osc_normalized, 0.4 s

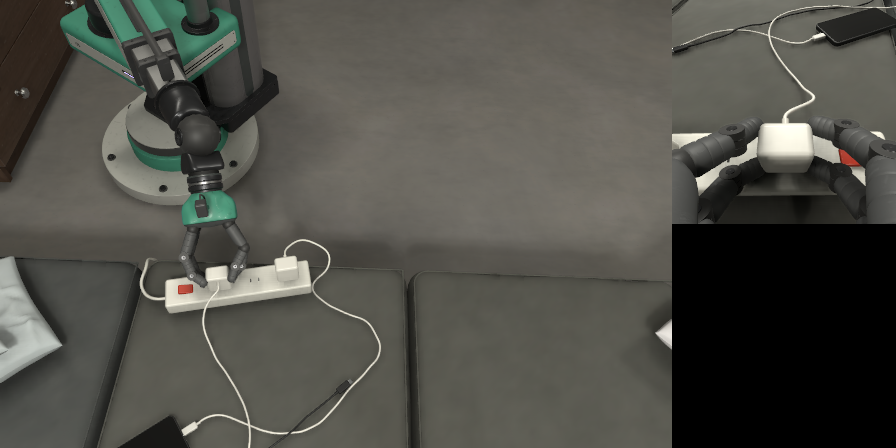R 415 660 59, 54 57 -62, 73 -69 1, 33, tips 19 -23 145, 18 26 145, -18 25 145, -18 -23 145. Camera 666 1104 893, -46 -34 -82, -60 80 0

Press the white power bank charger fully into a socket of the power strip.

[0.000, 0.000, 0.030, 0.000, 0.000, 0.000, 0.72, 0.000, -0.019, 0.018, 0.000, 0.019, 0.031, 0.000, 0.023, 0.033, 0.000, -0.019, 0.031]
